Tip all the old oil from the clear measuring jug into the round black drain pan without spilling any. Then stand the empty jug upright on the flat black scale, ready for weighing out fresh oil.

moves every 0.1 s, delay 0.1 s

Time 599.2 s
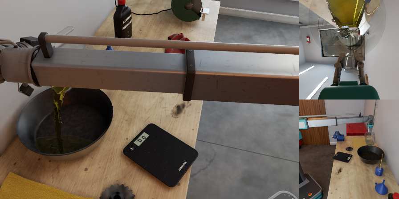C547 R437606400536540584408500539020e445586357

R493476484514500494500
R493474482515500494500
R492474481515500494500
R493473482515500493500
R493474483514500494500
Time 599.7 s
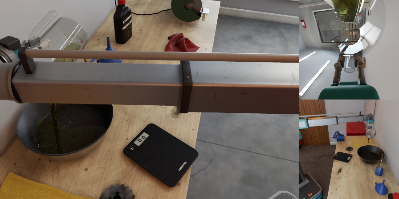C547 R433593391538513591408500539020e440586346

R494477486512500495500
R496483490509500496500
R498491495
hold
R500498500501500500500
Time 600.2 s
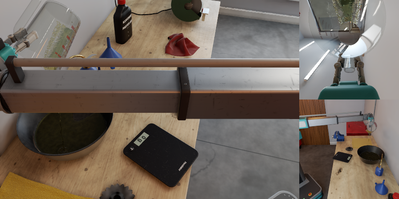C547 R430584385539496592408500539020e437586339

hold
R501499500501500500500
hold
hold
R500499500501500499500
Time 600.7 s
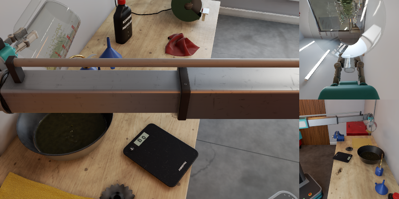C547 R431584385539496592408500539020e437586339

hold
hold
hold
hold
hold
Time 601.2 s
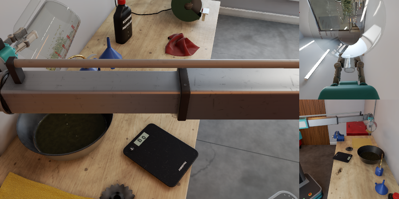C547 R431584385539495592408500539020e437587339

hold
hold
hold
hold
hold
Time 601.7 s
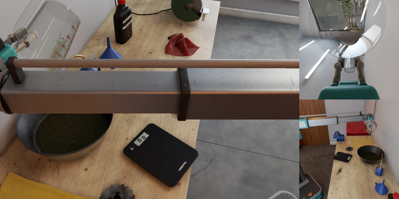C547 R430584385539495592408500539020e437587339

hold
hold
hold
hold
hold
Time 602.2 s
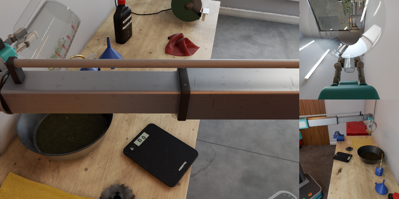C547 R431584385539495592408500539020e437587339

hold
hold
hold
hold
hold
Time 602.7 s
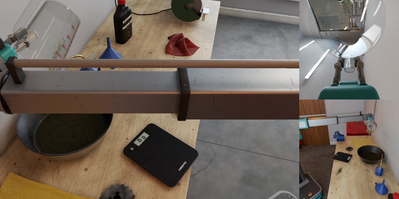C547 R431584385539495592408500539020e437587339

hold
hold
hold
hold
hold
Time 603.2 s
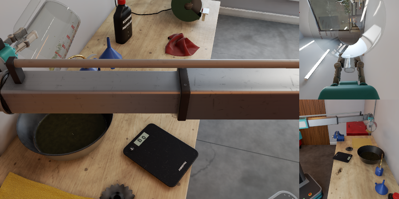C547 R431584385539495592408500539020e437587339

hold
hold
hold
hold
hold
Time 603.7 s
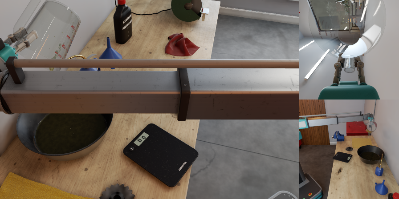C547 R431584385539495592408500539020e437587339

hold
R502506505497500502500
R505513510493500504500
R507521516489500505500
R509527520485500506500
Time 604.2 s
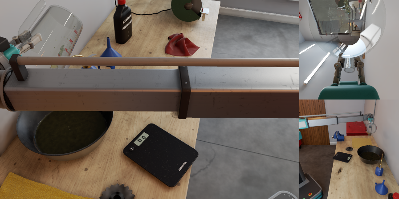C547 R432588388539503592408499539020e438587341

R510531522483500507500
R510531521483500508500
R509530521484500508500
R509529522483500507500
R509528521483500507500
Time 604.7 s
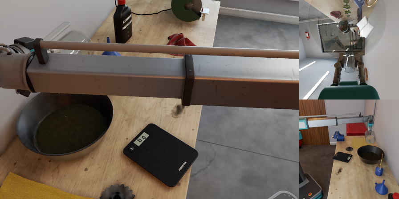C547 R437605400536537586408499539020e444587354

R510527520483500507500
R510527519483499507500
R509525520483500508500
R509524518483500508500
R511522517483500507500
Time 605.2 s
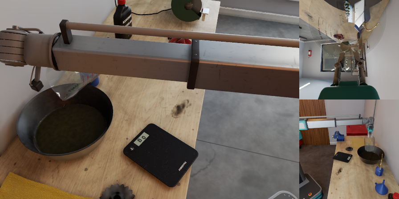C547 R441619411529567568408499539020e452587371

R514520514483500507500
R518519512483500508500
R522517507483500508500
R525514504483500507500
R528513502483499507500
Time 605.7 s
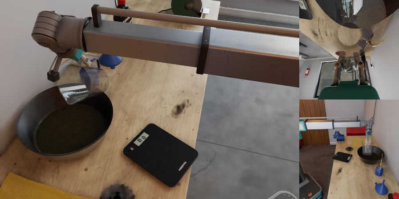C547 R451630417517589542408499539020e465587388

R530511500483499507500
R534508496483500507500
R536506492483500507500
R539504490483500508500
R541502487483500508500
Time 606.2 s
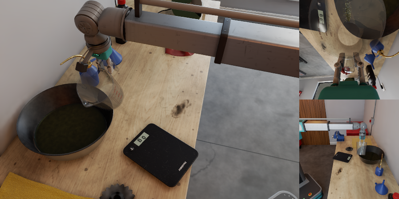C547 R468635416504599512408500538020e487586401

R544500484483500507500
R545498481483500507500
R547496479483500507500
R548493477483500507500
R548492475485500506500
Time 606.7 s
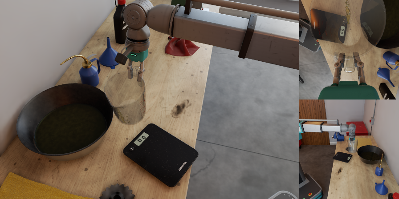C547 R493634406491597480408499539020e518586406

R547492475487500505500
R541494478492500503500
R534498483
R525500487
R518500491
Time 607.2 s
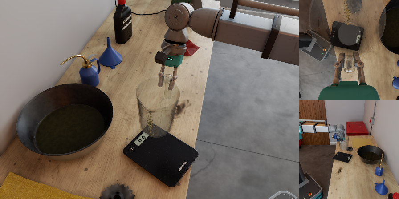C547 R515632395485592465408499539020e544586402

R509499495
R503499499499500500500
hold
hold
R500500500
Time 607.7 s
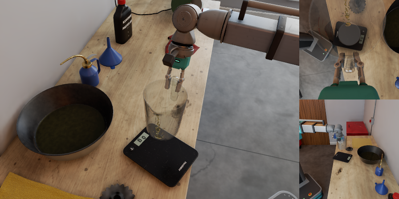C547 R518631393485592464408500539020e549586400

hold
hold
hold
hold
hold
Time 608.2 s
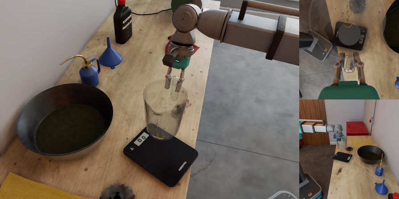C547 R518631393485592464408500539020e549586400

hold
hold
hold
hold
hold
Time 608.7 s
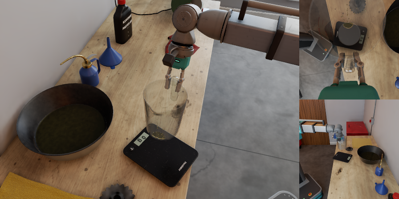C547 R518631393485592464408500539020e549586400

R500503500e500504501
R500509500e500510501
R500516500e500517500
R500522500e500520499
R500527500e500522498
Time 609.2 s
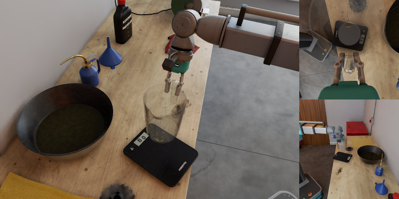C547 R518636393485592464408500539020e549590400

R500529500e500522498
R500526500e500522499
R500527500e501522500
R500527500e501522500
R500527500498500501500e501522500
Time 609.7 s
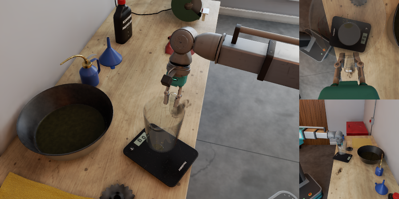C547 R518649393485593466408500539020e549603399

R501527500e501522500
R501527500e501522500
R500526500e500522500
R500525500e500522501
R500520500e501522502
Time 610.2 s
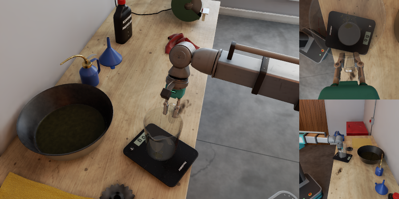C547 R518662393485593465408500539020e549615399

R500512500e501514502
Re500505501
hold
hold
hold
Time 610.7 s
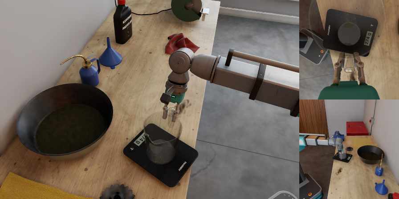C547 R518666393485592464408500539020e549621400

R500500500500500500540
R500500500500500500540
R501500500500500500540
R501500500500500500540
R500500500500500500539
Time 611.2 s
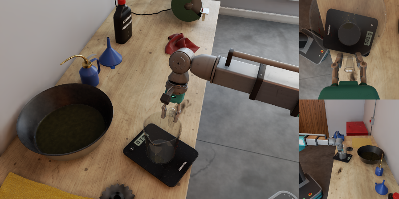C547 R519666393485592464408500539035e549621400

hold
hold
hold
hold
hold
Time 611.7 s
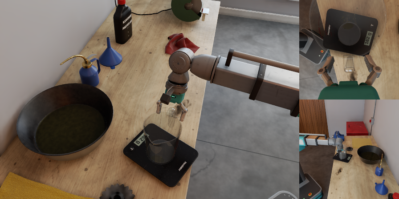C547 R518666393485592464408500539070e549621400

hold
hold
hold
R500495500e501496500
R500488500e501488500
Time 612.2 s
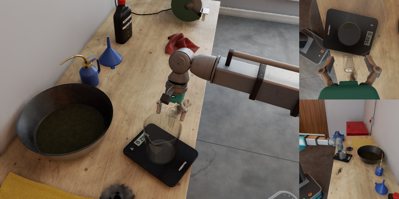C547 R518666393485592464408500539070e549621400

R500480500e501482500
R500475500e501478501
R500470500e502477503
R500471500e502478502
R500471500e501478501
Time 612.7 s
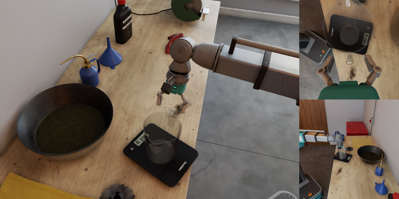C547 R518655393484591463408500539070e549611400

R500472499e501478500
R501473500e501478500
R500473500e501478500
R500473500e500478500
R500475500e500478499
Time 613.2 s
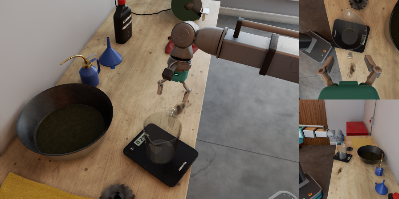C547 R518642393484592463408500539070e549599400

R500481500e500480498
R500490499e500490498
hold
hold
hold
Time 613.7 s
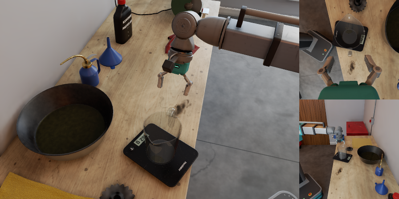C547 R518636393485592464408500539070e549591400

hold
hold
hold
hold
hold
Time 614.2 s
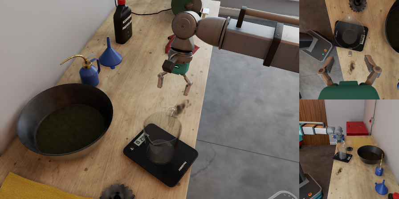C547 R518636393485592464408500539070e549591400

hold
hold
hold
hold
hold
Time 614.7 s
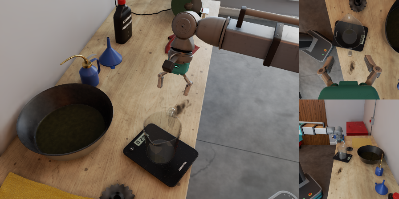C547 R518636393485592464408500539070e549591400

hold
hold
hold
hold
hold
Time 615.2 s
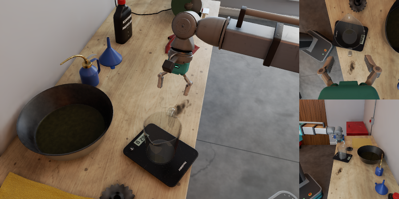C547 R518636393485592464408500539070e549591400

done
